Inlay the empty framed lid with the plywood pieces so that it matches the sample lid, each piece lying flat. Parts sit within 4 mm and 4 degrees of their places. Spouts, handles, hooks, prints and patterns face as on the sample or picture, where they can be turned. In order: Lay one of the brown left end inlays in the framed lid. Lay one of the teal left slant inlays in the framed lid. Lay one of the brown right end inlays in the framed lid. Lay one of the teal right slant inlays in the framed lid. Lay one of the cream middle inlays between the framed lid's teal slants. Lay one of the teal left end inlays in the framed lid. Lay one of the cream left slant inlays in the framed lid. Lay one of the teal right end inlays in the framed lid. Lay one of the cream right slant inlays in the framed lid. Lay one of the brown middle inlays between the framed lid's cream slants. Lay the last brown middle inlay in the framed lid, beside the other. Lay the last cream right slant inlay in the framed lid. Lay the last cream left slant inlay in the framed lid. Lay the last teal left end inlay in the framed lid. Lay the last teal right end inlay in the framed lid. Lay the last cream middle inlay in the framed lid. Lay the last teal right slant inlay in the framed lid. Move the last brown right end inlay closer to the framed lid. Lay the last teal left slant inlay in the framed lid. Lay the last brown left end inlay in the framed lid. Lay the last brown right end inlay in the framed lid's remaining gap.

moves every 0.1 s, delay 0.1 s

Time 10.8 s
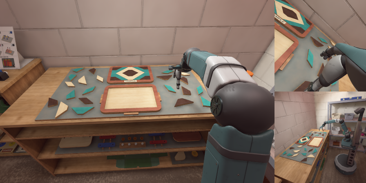C539 R559608407501600500511500599096t515488623i521606624m504606625e549545291 E505539

hold
R509494493500501500500
R522485482499503499500
R531484473499504499500
R535491469499505498500
R536498466498505498500
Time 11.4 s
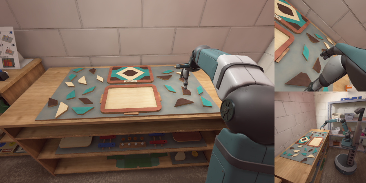C539 R568603399502600499515501599096t515488623i521606624m504606625e550542285 E505539

R535500464498505498500
R534500462498506498500
R532501460498506499500
R530503459497506499500
R529504458497505498500
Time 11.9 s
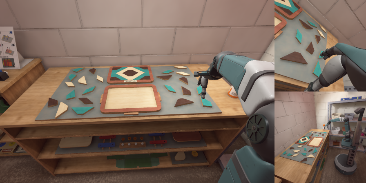C539 R585604378505600496526503597096t515488623i521606624m504606625e550537270 E505539

R527504457498505498500
R524505455498506498500
R522506454497506499500
R520507454497506499500
R518509453497506499500
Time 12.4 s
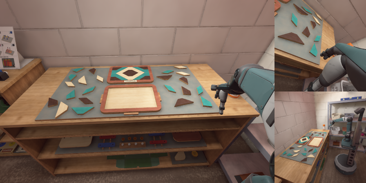C539 R598607352507599491537506593096t515488623i521606624m504606625e545535253 E505539

R515510452497506499500
R512510455497505499500
R509509460498505499500
R506507472498504499500
R504503487
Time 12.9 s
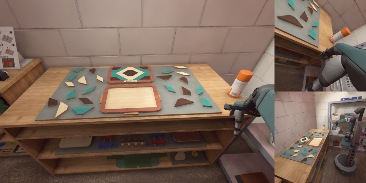C539 R603612331507599487546508589096t515488623i521606624m504606625e538536243 E505539

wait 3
R500500500500500500500
hold
hold
Re501496501
R500501500e501492502
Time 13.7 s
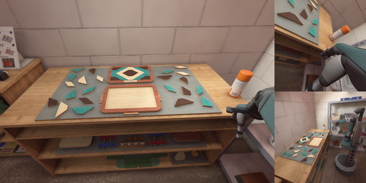C539 R604613329507599486546509588096t515488623i521606624m504606625e537536242 E505539

Re502489503
Re503487503
Re503485504
Re504483505
Re505481506
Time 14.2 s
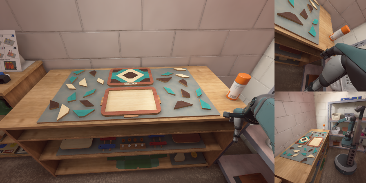C539 R604620329507599486546509588096t515488623i521606624m504606625e538536244 E505539

Re505479507
Re506478507
Re506478508
Re507479509
Re507479509
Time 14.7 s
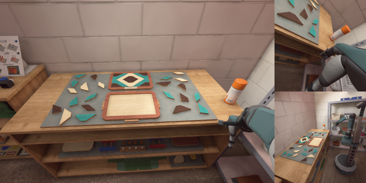C539 R604630329507599486546509588096t515488623i521606624m504606625e541537247 E505539

Re508479510
Re508479510
Re508479511
Re508481511
Re508483510
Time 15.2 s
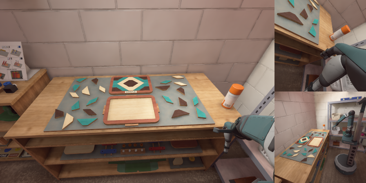C539 R604642329507599486546509588096t515488623i521606624m504606625e545536253 E505539

R500499500e507486508
Re505489507
Re504491505
hold
Re502496502
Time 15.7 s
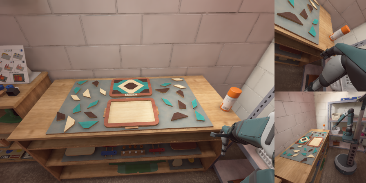C539 R604648329507599486546509588096t515488623i521606624m504606625e548536257 E505539

hold
hold
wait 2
E497503
E480520
E455546
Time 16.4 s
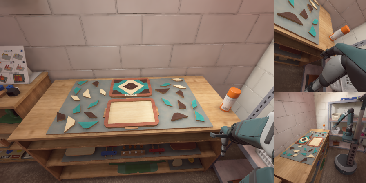C539 R603649330507599486546509589096t515488623i521606624m504606625e549535258 E505539

E435567
E433569
E452550
hold
hold
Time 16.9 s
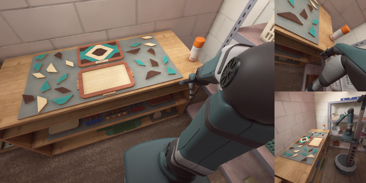C555 R571643358511599489520509598096t515488623i521606624m504606625e538529274 E489555

hold
hold
hold
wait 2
B500500503
B500500510
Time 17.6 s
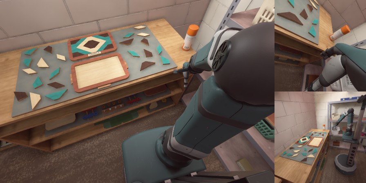C557 R566642361511599489517509598096t515488623i521606624m504606625e537528276 E487557

B500500518
B500500525
B500500532
B500500539
B500500545
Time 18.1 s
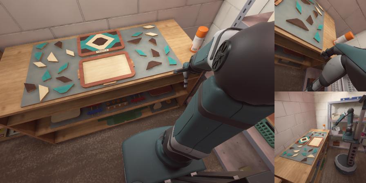C557 R566642361511599489517509598096t515488623i521606624m504606625e537528276 E487557

R499500500 B500500551
B500500557
B500500563
B500500567
B500500571
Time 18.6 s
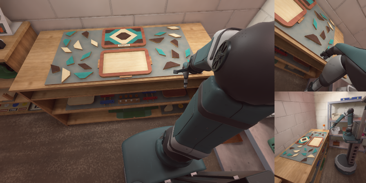C557 R566642361511599489516509598096t515488623i521606624m504606625e537528276 E487557

B500500574
B500500578
B500500580
B500500582
B500500583
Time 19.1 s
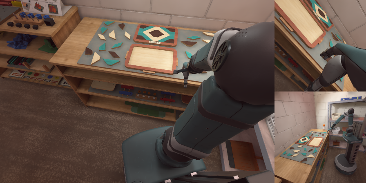C557 R566642361511599489516509598096t515488623i521606624m504606625e537528276 E487557

B500500583
B500500583
B500500583
B500500581
B500500579
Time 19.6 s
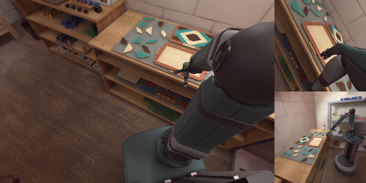C557 R566642361511599489516509598096t515488623i521606624m504606625e537528276 E487557

B500500575
B500500571
B500500567
B500500563
B500500558
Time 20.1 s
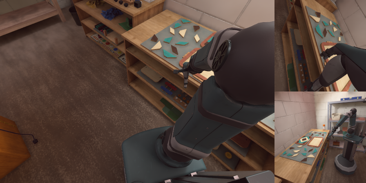C557 R566642361511599489516509598096t515488623i521606624m504606625e537528276 E487557

B500500552
B500500545
B500500538
B500500532
B500500525
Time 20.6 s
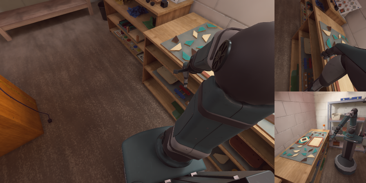C557 R566642361511599489516509598096t515488623i521606624m504606625e537528276 E487557

R500500500 B500500518
R501500500 B500500511
B500500503
B503500494
B507500485
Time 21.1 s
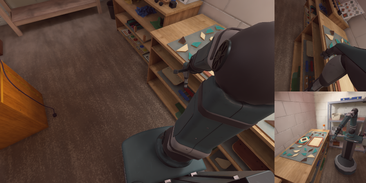C557 R567642361511599489517509598096t515488623i521606624m504606625e537528276 E487557

B511500476
B515500468
R501500500 B519499460
B523499453
B526499447
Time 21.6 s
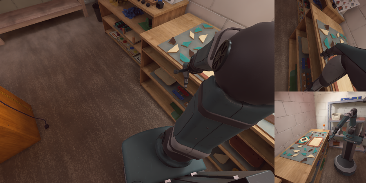C557 R567642361511599489517509598096t515488623i521606624m504606625e537528276 E487557

B529498440
R501500500 B532498433
B535498430
B536498427
B537497422
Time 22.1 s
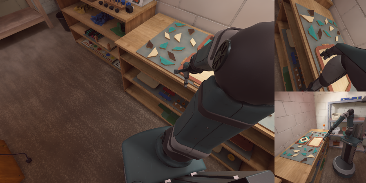C557 R567642361511599489517509598096t515488623i521606624m504606625e537528274 E487557

B539497419
R501500500 B540497419
B540497420
B539497419
B539497421
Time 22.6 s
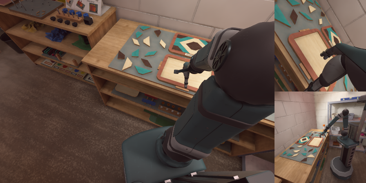C557 R567642361511599489517509598096t515488623i521606624m504606625e537528274 E487557

B538497423
B536497427
B533497432
B531498437
B528498443
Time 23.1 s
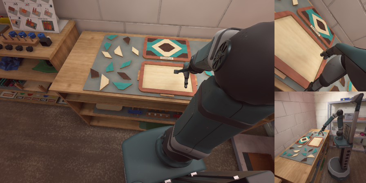C557 R567642361511599489517509598096t515488623i521606624m504606625e536528274 E487557

R500500500 B525498448
B522498456
B519499464
B514499472
B510499479
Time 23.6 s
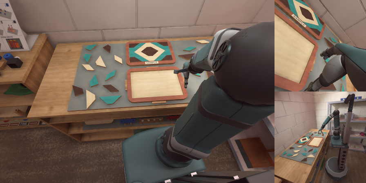C558 R567642361511599489517509598096t515488623i521606624m504606625e537528276 E487557

R500499499 B506499487
R499500500
R499500500
hold
hold
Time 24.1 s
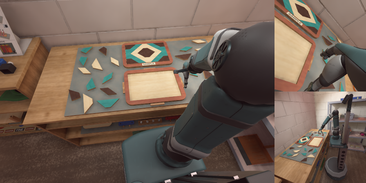C557 R567642361511599489517509598096t515488623i521606624m504606625e537528276 E487557

hold
hold
R500499500 B500500500
R500496500e500496500
R500490500e500490500
R500485500e500484501
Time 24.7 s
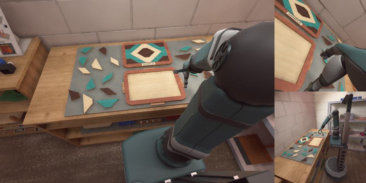C557 R566642361511599489517509598096t515488623i521606624m504606625e536528276 E487557

R500480500e500480500
R500475500e499479497
R500474500e498479496
R500477500e499480498
R500481500e500480501
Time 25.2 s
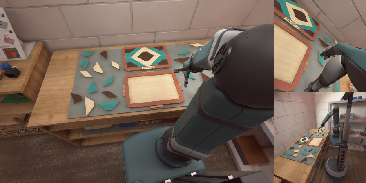C557 R566640361511599489517509598096t515488623i521606624m504606625e536527275 E487557

R500481500e500480501
R500480500e500480500
R500481500e500480501
R500480500e500480501
R500480500e500479500
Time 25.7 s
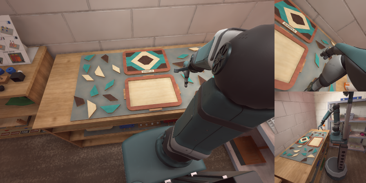C557 R566640361511599489517509598096t515488623i521606624m504606625e536528275 E487557

R500480500e500479500
R500479500e500480500
R500480500e500480500
R500481500e500480501
R500480500e500480501
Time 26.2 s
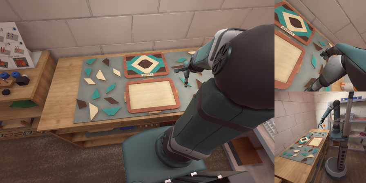C557 R566640361511599489517509598096t515488623i521606624m504606625e536528275 E487557

R500480500e500479500
R500483500e501480503
R500489500e502483505
R500495500e501491503
hold
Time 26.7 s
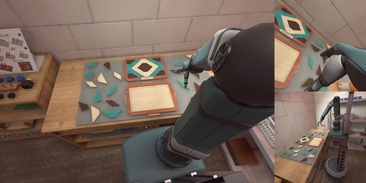C557 R566642361511599489517509598096t515488623i521606624m504606625e537528276 E487557

hold
hold
hold
hold
Ri499500500m500496500
Ri497500500m500476497
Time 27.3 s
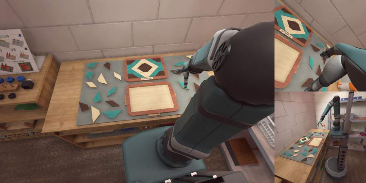C557 R566642361511599489517509598096t515488623i521606624m504606625e537528276 E487557

Ri496500500m501449480
Ri495500500m502444456
Rm502463456
Rm501486471
hold
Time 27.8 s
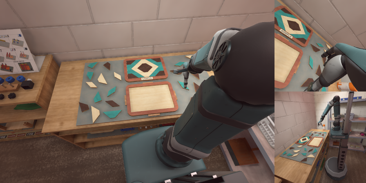C557 R566642361511599489517509598072t515488623i516605624m506545583e537528276 E487557

Rm500499494
hold
hold
hold
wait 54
R509502504502506502500t500510502i500484502
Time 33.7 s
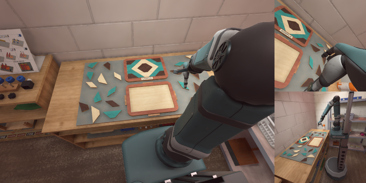C557 R566642361511599489517509598072t515488623i515605624m506544574e537528276 E487557

R517505508504512504500t500512502i500483502
R522510511505515505500t500512501i500485501
R524515512507516505500t500511500i500497500
R525519511507516505500t500501500
R525521510507516505500t500507501i500489500m500500499
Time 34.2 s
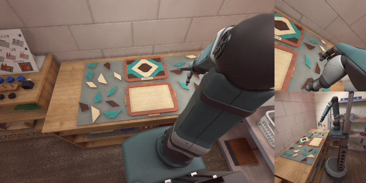C557 R576647367501600497539503592048t515503625i515589626m506544574e542530287 E487557

R526522511507516505500t500503500i500498500m500500501
R526523511508516505500t500501499m500500501
R526525510508516505500t500499499m500500501
R526525511508515505500i500499500
R526526511509515505500t500511500i501487499m500500497
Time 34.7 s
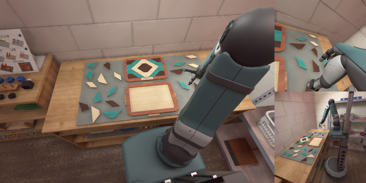C557 R587658373492599510563497578045t515505625i515587626m506544575e551535299 E487557

R526527511509515505500t500501500i500501500m500500499
R527528511509515506500t500501500i500504500
R527529511509515506500t500496500m500500501
R527530511510514506500m500500501
R527530511510514506500
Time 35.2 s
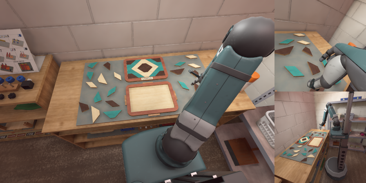C557 R601673380487595529582495556043t515507625i515587626m506544574e564547313 E487557

R527531511510514506500
R528533511511514506500
R528535512511513506500
R528537512511513506500
R527539512511513506500
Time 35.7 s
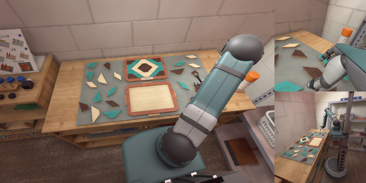C557 R616691388486586550595497532044t515506625i515587626m506544574e578566325 E487557

R525540511511512506500
R518537507508508504500
R510531502504504502500
R504518500
hold
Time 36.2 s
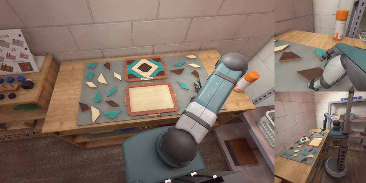C557 R626711393489575565599502515044t515506625i515587626m506544574e586589332 E487557

hold
hold
R500509500
R500518499
R500518500
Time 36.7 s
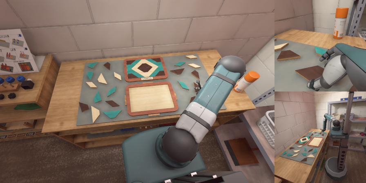C557 R626715393489575565599502514044t515506625i515587626m506544574e587594333 E487557

R500514500
R500508499
R500502499
R500501500500500500500
hold
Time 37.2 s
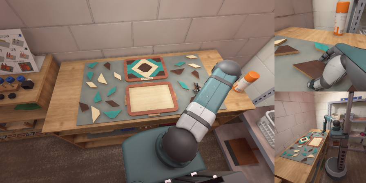C557 R627720393490575565599501514044t515506625i516587626m506544574e588597333 E487557

Rt500504500i499496500
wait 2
R499501500t499503500
Rt499503500
Rt500503500
Rt500503500i500501500
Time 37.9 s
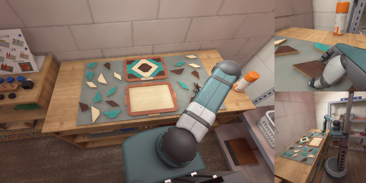C557 R627719393490575565599501514039t515511625i516586626m506544574e588597333 E487557

Rt500503500
Rt500503500
Rt499500500i499499500
Rt500504500i500495500m500500499
Rt500508499i500490500m500500497
R500501500499499500500t500509499i500489500
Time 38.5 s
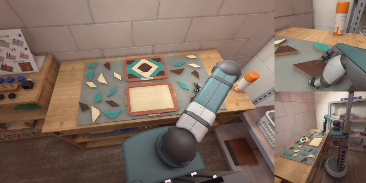C557 R627719393490575565599501514034t516515625i516584626m506544573e588597333 E487557

R500500501493496499500t500509499i500489499m500500497
R499499502489493498500t500508499i500489499m500500497
R499499502491494499500t500508499m500500497
Rt500509499i500488499m500500497
Rm500500497
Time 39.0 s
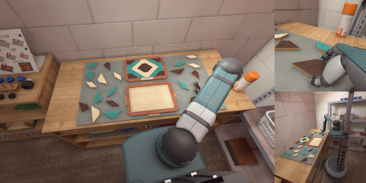C557 R627719393487583555598501522032t516516624i516583626m506544569e587595333 E487557

Rm500500497
R499500501499499500500
R499500502494495499500m500500497
R500500503489491497500
R500500503487488496500
R499500504487487496500i501489499m500501498
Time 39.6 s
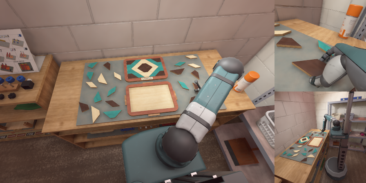C557 R627719393485587547596501529032t516516624i515582625m506544564e587593333 E487557

R499500504488486495500
R499500504489486495500
R498500504489486495500
R498500504490485494500
R499500503491485493500t499510499
